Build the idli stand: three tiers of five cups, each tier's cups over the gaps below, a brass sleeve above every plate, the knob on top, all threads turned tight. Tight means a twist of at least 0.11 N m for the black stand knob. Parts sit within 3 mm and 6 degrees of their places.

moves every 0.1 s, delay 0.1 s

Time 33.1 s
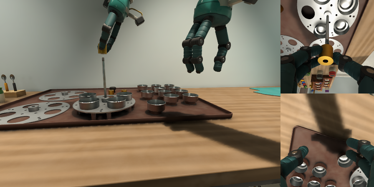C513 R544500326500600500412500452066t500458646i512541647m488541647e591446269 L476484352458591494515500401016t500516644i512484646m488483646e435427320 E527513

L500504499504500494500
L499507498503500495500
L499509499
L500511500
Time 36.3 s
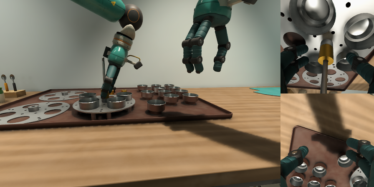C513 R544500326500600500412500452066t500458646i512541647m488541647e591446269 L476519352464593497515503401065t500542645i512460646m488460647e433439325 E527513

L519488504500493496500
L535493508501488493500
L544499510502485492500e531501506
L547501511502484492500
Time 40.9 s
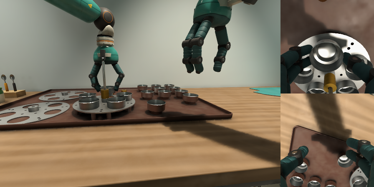C513 R544500326500600500412500452066t500458646i512541647m488541647e591446269 L472520369500600500600500498048t500532645i512468646m488468647e420440320 E527513

L501502500501500501500
L501504500
L501505500
L500505500
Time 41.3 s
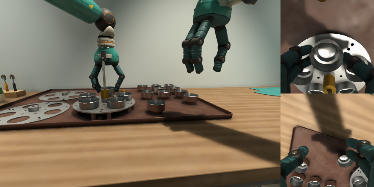C513 R544500326500600500412500452066t500458646i512541647m488541647e591446269 L473521369499600500600501498048t500532645i512468646m488468647e421441320 E527513

L500505500
L500505500
L500505500
L500504500
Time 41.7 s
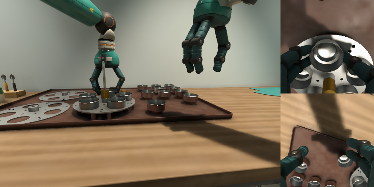C513 R544500326500600500412500452066t500458646i512541647m488541647e591446269 L473523369499600500600501498048t500532645i512468646m488468647e421441321 E527513

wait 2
L500500500
hold
R501498502501501501500 Lt500495499i500505499m500504499
R502493506502501501500 Lt500499500i500501500m500501500
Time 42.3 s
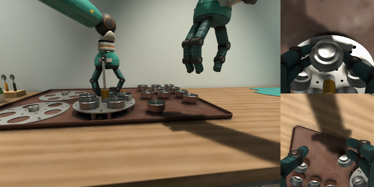C513 R544500326500600500412500452066t500458646i512541647m488541647e591446269 L473524369499600500600501498048t500533645i512468646m488468647e421442321 E527513

R504496516505502502500 Lt500501500i500498500m500498500
R507508530509504505500 Lt500503500i500497500m500497500
R509518539512505506500 Lt500504500i500496500m500496500
R510521541513505506500 Lt500507500i500493500m500493500
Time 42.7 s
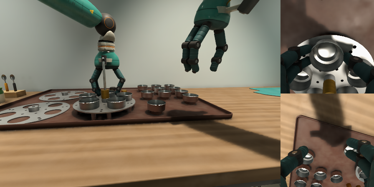C513 R547501336495599510410500456066t500458646i512541647m488541647e592447269 L473524369499600500600501498052t500535645i512465647m488466647e421442321 E527513

R510523541514505506500
R509524540514505506500 Li500496500
R509524540513505505500 L500494500
R509525539513505505500 L500484500
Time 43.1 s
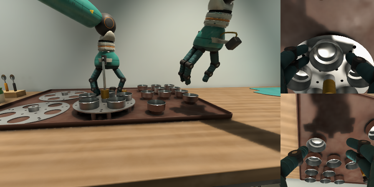C513 R551512356487594532407500464066t500458646i512541647m488541647e591459271 L473523369499600500600501498064t500541645i512460647m488460647e421441321 E527513

R507523531511504504500 L491479504
R504517518507503502500 L476482512
R501510508504501500500 L464489518e487499493
L457495520e486502493
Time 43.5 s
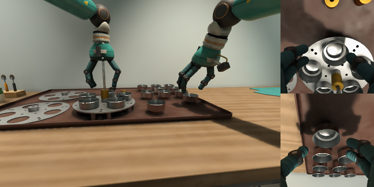C513 R553520365485590542405500468066t500458646i512541647m488541647e590464272 L466516372499600500600501498065t500541645i512460647m488460647e418440319 E527513

Re501497500 L455499522e487505495
L454502522500500500500e490507497
L454503522e493506498
L455504522
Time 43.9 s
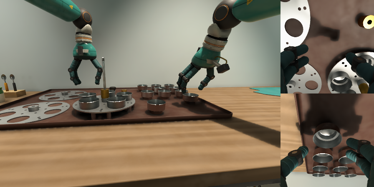C513 R553520366486589543405500468066t500458646i512541647m488541647e590464272 L446515382500600500600500498065t500541645i512460647m488460647e412442317 E527513

L455504522
L455506522
L455509522500501500500
L457513521
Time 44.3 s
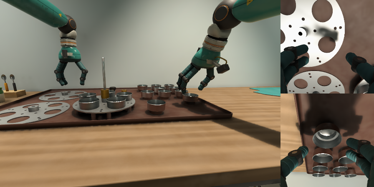C513 R553520366486589543405500468066t500458646i512541647m488541647e590464272 L425518391500600500600500498065t500541645i512460647m488460647e412446318 E527513

L466514517501500500500
L481514510
L493510504
hold
